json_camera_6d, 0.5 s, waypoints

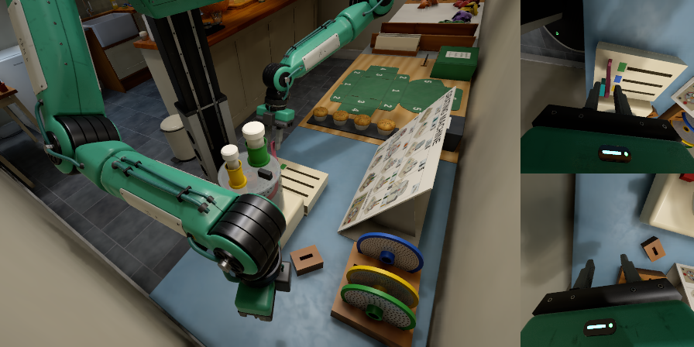R 13 218 434, 13 71 69, 18 -70 69, 50. L 41 -94 802, -5 87 50, 82 32 -48, 26. Base. Camera 628, -13 -71 -69
{"right": {"position": [0.013, 0.218, 0.434], "rotation": [-0.976, -0.030, 0.217, 0.176, -0.700, 0.692], "gripper": 0.050}, "left": {"position": [0.041, -0.094, 0.802], "rotation": [0.573, -0.385, 0.724, 0.819, 0.317, -0.479], "gripper": 0.026}, "base": [0.000, 0.000, 0.000]}

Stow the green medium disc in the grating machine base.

{"right": {"position": [0.125, 0.198, 0.424], "rotation": [-0.899, -0.082, 0.431, 0.366, -0.681, 0.634], "gripper": 0.025}, "left": {"position": [0.035, -0.128, 0.770], "rotation": [0.573, -0.384, 0.724, 0.819, 0.317, -0.479], "gripper": 0.026}, "base": [0.000, 0.000, 0.000]}
